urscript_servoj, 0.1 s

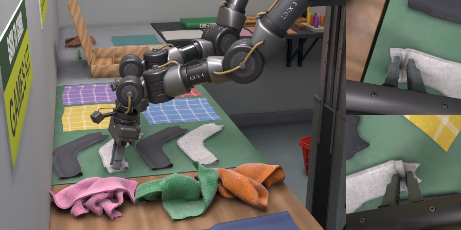R joints 20 -7 -15 66 24 -86 38, 521 -148 814, 0 0 -100, -71 -70 0, 15. L joints 29 -11 -23 48 16 -66 18, 600 76 816, 24 4 -97, 14 -99 0, 15. Torso joints 931. Base. Camera 705 1404 1437, -18 -92 -34, -98 20 -1
servoj([0.3436, -0.1257, -0.2601, 1.1435, 0.4134, -1.4985, 0.6630]) # right
rq_move(221) # right
servoj([0.5067, -0.1998, -0.3945, 0.8345, 0.2725, -1.1584, 0.3204]) # left
rq_move(221) # left
set_torso([0.931])
set_base([0.000, 0.000, 0.0000])

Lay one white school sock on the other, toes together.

servoj([0.3540, -0.1326, -0.2576, 1.1219, 0.4111, -1.4899, 0.6659]) # right
rq_move(227) # right
servoj([0.5160, -0.2068, -0.3938, 0.8116, 0.2719, -1.1472, 0.3260]) # left
rq_move(227) # left
set_base([0.000, 0.000, -0.0005])
